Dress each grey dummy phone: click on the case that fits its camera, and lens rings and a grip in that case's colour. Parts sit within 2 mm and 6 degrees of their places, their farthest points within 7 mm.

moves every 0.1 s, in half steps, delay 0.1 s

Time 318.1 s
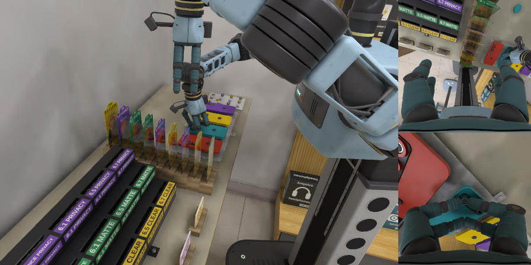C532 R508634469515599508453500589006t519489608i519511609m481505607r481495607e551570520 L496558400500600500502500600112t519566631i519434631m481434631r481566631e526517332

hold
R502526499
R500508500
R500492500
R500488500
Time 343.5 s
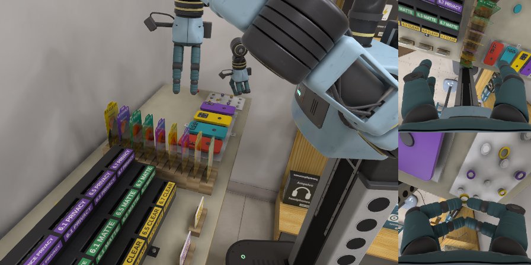C532 R556627531517599504477499597006t519489609i519511609m481506608r481494608e613533523 L495558400500600500502500600112t519566631i519434631m481434631r481566631e526517332

R408496395500480500500t500505496r500506496
R409498394500480500500t500505497i500492495m500495497
R408498392498480501500t500504497i500493495m500496497r500504497
R408498392498480501500t500504498i500494496m500497498r500504498
R410500395498480501500t500502499i500496497m500499499r500502499
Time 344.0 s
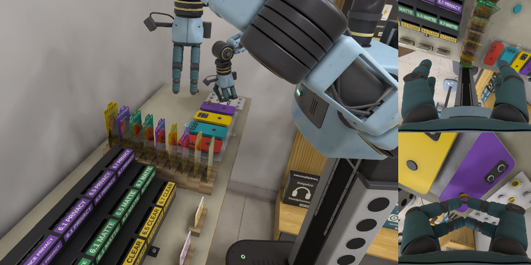C532 R537626511517598506464500593006t519489609i519511609m481506608r481494608e597542530 L495558401500600500502500600112t519566631i519434631m481434631r481566631e526517332

R416504401500482503500i500495497m500498499
R430510418500486503500i500496497m500498499
R447514438500490503500t500503498
R469512461
R487506479500496500500
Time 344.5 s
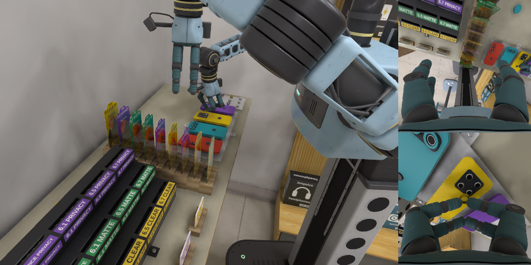C532 R522628494516598508455500589006t519489609i519511609m481507608r481494608e577557531 L495559401500600500502500600112t519566631i519434631m481434631r481566631e526517332

hold
hold
hold
hold
R502510499t500504498i500494496m500496497r500504497
R503520497i500493496
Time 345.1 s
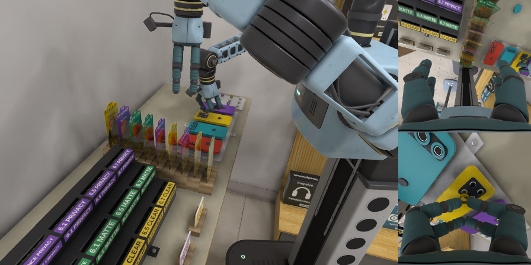C532 R521629493516598508453500588006t519489609i519511609m481507608r481494608e574559530 L495559401500600500502500600112t519566631i519434631m481434631r481566631e526517332

R503526497
R502524499t500504497m500496497
R502520499i500493495
R502516499
R502518499
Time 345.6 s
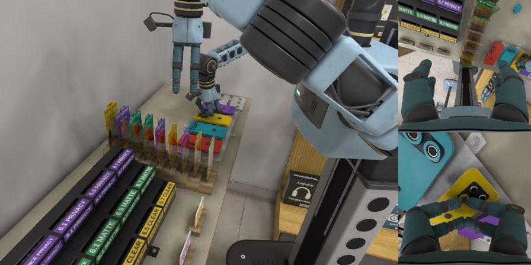C532 R521634493516598508453500588005t519489609i519511609m481506608r481494608e574560530 L495559401500600500502500600112t519566631i519434631m481434631r481566631e526517332

R503524497t500505497m500495497r500505497
R502530499i500492495m500494496r500506496
R502532499500500500500t500506497i500490495m500493495r500507495
Rt500507497i500489495m500492494r500508494
R500526500i500488494m500491493r500509492
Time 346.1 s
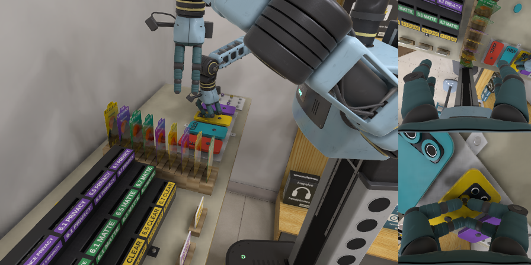C532 R521635493513599508454499589006t519489606i519512606m481506607r481495608e574561530 L496558400500600500502500600112t519566631i519434631m481434631r481566631e526517332

R500508500t500508497i500486494m500490492r500510492
R500492500
R500488500
hold
R502492499
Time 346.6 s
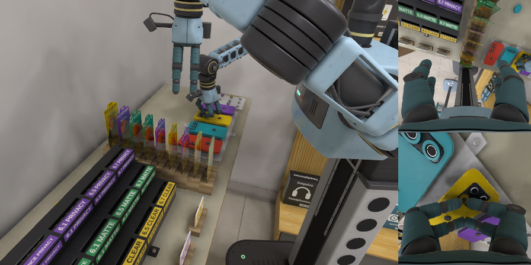C532 R521634493514599507453500588005t519489608i519510609m481505607r481495608e575560530 L495559401500600500502500600112t519566631i519434631m481434631r481566631e526518332

hold
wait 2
R502498499t500507494i500490492m500492494r500508494
R502496499t500503498i500496497m500497498r500503498
R503482500t500499500i500501500m500501500r500499500
R508466509t500497500i500504500m500503500r500497500
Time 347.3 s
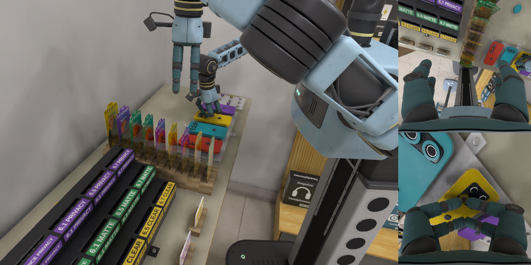C532 R521634493515599508453500588005t519489609i519510610m481506607r481495608e574560530 L495558401500600500502500600112t519566631i519434631m481434631r481566631e526517332

R523458536t500494500i500506500m500505500r500495500
R542466567t500495500i500506500m500509500r500491500
R557478591m500508501
R565488607r500493501e589436500
R567494616m500503501
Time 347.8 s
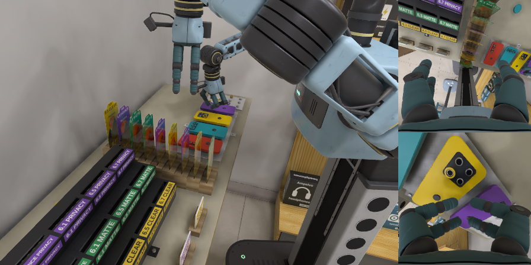C532 R527628504515599508453500588017t519483610i519516610m481515608r481486608e583553531 L495558401500600500502500600112t519566631i519434631m481434631r481566631e526517332

R569496617
R570498619
R572498618
R570498619
R570498619e547470481
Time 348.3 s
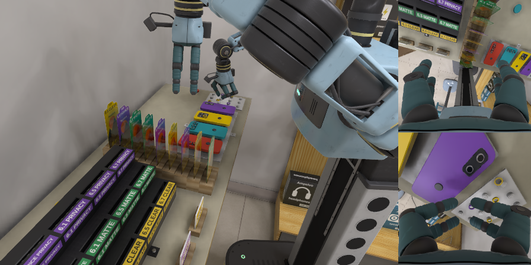C532 R540628527515599507453500588018t519483610i519517610m481516609r481483609e600541529 L495558401500600500502500600112t519566631i519434631m481434631r481566631e526517332

R570502619e541480483
R569508615
R564526606
R555544592
R539556564
